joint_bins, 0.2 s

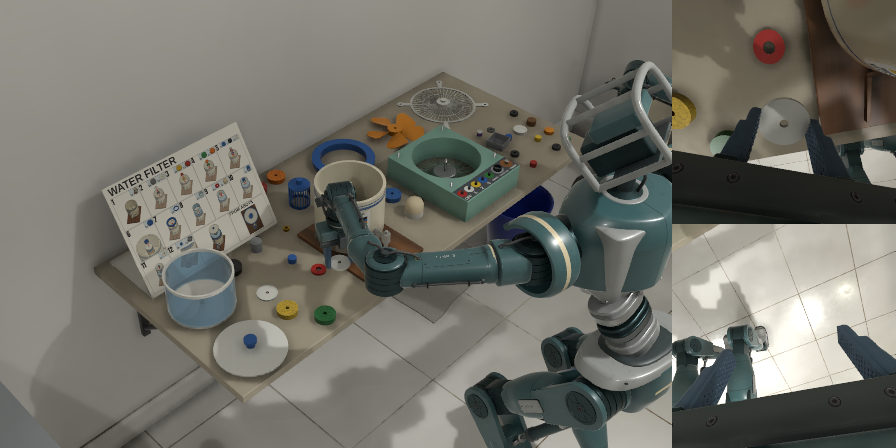R joints 111 87 -94 118 -81 105 -147, 339 -398 927, 0 0 -100, 0 -100 0, 110. L joints 86 65 -90 85 89 -85 5, 490 413 803, 1 -1 -100, -26 -97 0, 49. Torso joints 270. Base. Camera -846 1352 2297, 63 -44 -64, -57 -82 0

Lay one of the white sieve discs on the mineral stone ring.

128 128 128 128 128 128 128 255 141 123 137 124 132 106 130 102 128 128 128 128
